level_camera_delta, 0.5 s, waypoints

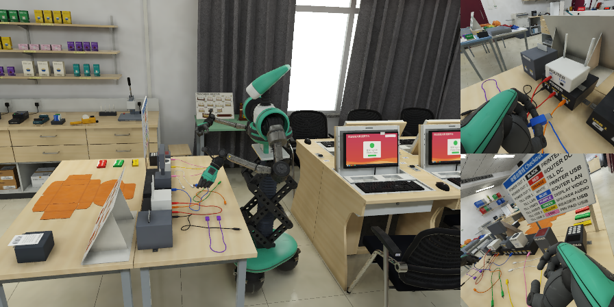R -174 718 2310, 27 40 -87, -96 0 -30, 10, tips 17 30 106, 17 65 108, 7 43 74, -10 40 66, -21 39 59. L -151 809 1637, -50 86 10, 17 -1 99, 3, tips 18 -34 107, 18 -59 109, 7 -45 63, -10 -43 56, -22 -42 51. Base. Camera 934, 1 35 94, 100 -3 0

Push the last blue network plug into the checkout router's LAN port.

R499500500500500500499t500500500i500500500m500500499r500501499l500500499 L442524426499462499497t504473480i507528477m500500500r500501500l501501500 B500500500
